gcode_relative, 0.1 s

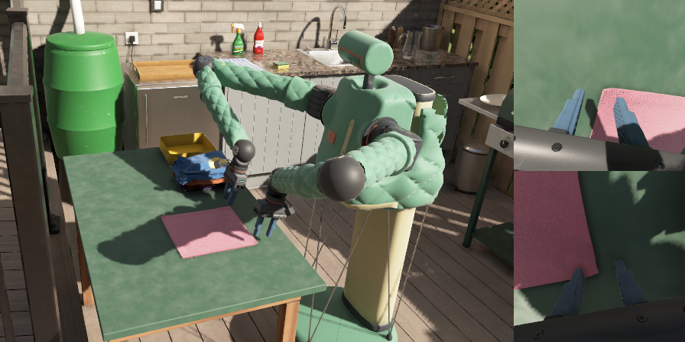R 518 -167 837, 27 0 -96, 1 -100 0, 40. L 496 108 843, 26 0 -96, 96 0 26, 40. Base. Camera 1232 1521 1856, -40 -81 -44, -91 41 7

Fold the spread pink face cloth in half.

T1 G91 G1 X0.4 Y-0.9 Z5.8 A-0.2 B1.1 C0.6 S39.7
T2 G91 G1 X0.3 Y0.4 Z5.0 A-0.1 B1.1 C0.0 S40.1
